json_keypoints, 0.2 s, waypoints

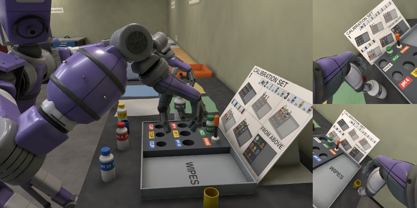R 561 -323 234, 0 0 -100, 99 17 0, 44, tips 15 17 124, 24 76 125, 6 76 125, -10 40 66. L 638 178 175, 1 -1 -100, -99 17 -1, 45, tips 15 -17 125, 24 -76 126, 7 -76 125, -10 -40 66. Base. Camera 493 -816 480, 3 93 -36, 100 -4 -3
{"right": {"points": [561.2, -323.4, 353.5, 529.8, -328.9, 233.5, 592.5, -318.0, 233.5], "thumb": [14.8, 17.2, 124.1], "index": [24.0, 75.6, 125.0], "middle": [6.4, 76.1, 125.5], "ring": [-10.3, 39.8, 65.6]}, "left": {"points": [637.0, 179.1, 294.9, 606.6, 183.7, 174.5, 670.3, 172.9, 175.4], "thumb": [14.5, -16.8, 124.7], "index": [23.7, -76.4, 125.9], "middle": [6.7, -76.3, 125.2], "ring": [-10.0, -40.3, 66.0]}, "base": [0.0, 0.0, 0.000]}

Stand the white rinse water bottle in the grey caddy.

{"right": {"points": [561.2, -323.2, 353.7, 530.3, -329.0, 233.6, 592.7, -317.5, 233.8], "thumb": [14.9, 17.9, 124.1], "index": [24.0, 75.5, 124.9], "middle": [6.3, 76.6, 125.4], "ring": [-10.3, 39.8, 65.7]}, "left": {"points": [629.9, 195.0, 268.5, 598.1, 200.0, 148.5, 661.7, 189.1, 148.5], "thumb": [14.6, -16.8, 124.7], "ring": [-10.1, -40.2, 66.1]}, "base": [-0.2, 0.1, 0.000]}
